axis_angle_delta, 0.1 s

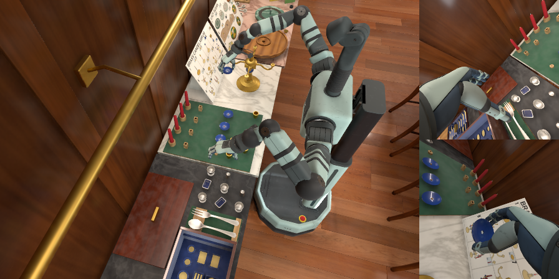R 564 -267 205, 2 2 -100, 78 62 3, 53, tips 13 6 105, 20 72 106, 5 71 105, -9 35 52. L 424 369 354, 0 0 -100, -100 -1 0, 81, tips 13 10 103, 18 -89 104, 3 -89 105, -11 -90 102. Base. Camera 296 947 1344, 17 -53 -83, -96 -27 -2

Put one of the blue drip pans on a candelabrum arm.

right position: 0.7 -6.1 1.4; rotation: -0.28 0.96 0.08 0.5; gripper: 5.1; thumb: 0.0 0.1 0.0; index: -0.1 0.0 0.0; middle: 0.0 -0.2 0.0; ring: 0.0 0.0 0.0
left position: 0.0 0.0 0.0; rotation: 0.97 -0.23 -0.02 0.1
base: 0.0 0.0 0.0
